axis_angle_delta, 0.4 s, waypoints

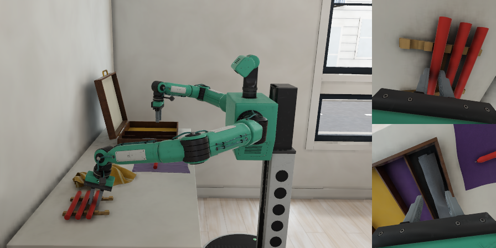R 543 -384 177, 1 0 -100, 17 99 0, 48. L 753 427 26, 27 0 -96, 96 6 27, 20. Base. Camera 405 1667 686, -2 -97 -25, -100 1 2

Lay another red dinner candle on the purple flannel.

left position: -0.2 -0.1 2.4; gripper: 1.9
base: 0.0 0.0 0.0
